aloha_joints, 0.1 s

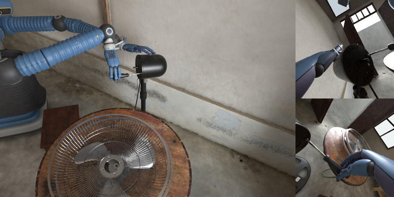R joints 158 50 -120 75 78 -107 99, 880 -583 850, -6 3 -100, 6 -100 -3, 20, tips 13 28 144, 24 63 143, 6 63 144, -10 46 135. L joints 127 -15 -93 36 85 -10 33, 1054 -463 815, 32 -68 -66, -66 34 -67, 15, tips 62 -120 84, 30 -148 124, -14 -153 128, -21 -142 126. Torso joints 12. Camera 766 -1476 1616, 23 65 -73, 96 -29 5
[2.220, -0.262, -1.625, 0.632, 1.486, -0.170, 0.573, 0.13, 0.062, -0.120, 0.084, 0.030, -0.148, 0.124, -0.014, -0.153, 0.128, -0.021, -0.142, 0.126, 2.753, 0.864, -2.103, 1.313, 1.367, -1.861, 1.725, 0.17, 0.013, 0.028, 0.144, 0.024, 0.063, 0.143, 0.006, 0.063, 0.144, -0.010, 0.046, 0.135, 0.012]

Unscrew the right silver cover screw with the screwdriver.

[2.209, -0.272, -1.588, 0.620, 1.578, -0.241, 0.457, 0.00, 0.062, -0.121, 0.084, 0.030, -0.129, 0.135, -0.020, -0.139, 0.136, -0.016, -0.131, 0.133, 2.762, 0.856, -2.116, 1.328, 1.326, -1.866, 1.725, 0.05, 0.016, 0.054, 0.141, 0.021, 0.042, 0.135, 0.005, 0.051, 0.138, -0.010, 0.049, 0.134, 0.010]
